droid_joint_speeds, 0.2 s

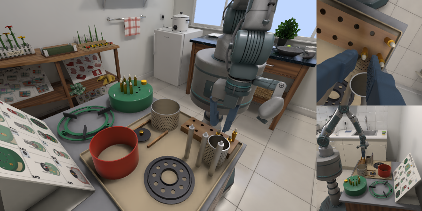R joints -6 34 124 0 21 18, 467 50 109, 0 0 -100, 20 98 0, 22. Torso joints 272. Base. Camera 917 19 454, -75 -35 -56, -43 90 2

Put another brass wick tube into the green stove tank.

[0.00, 0.06, -0.01, 0.00, -0.05, 0.00, 0.76, 0.000, 0.000, 0.000, 0.00]
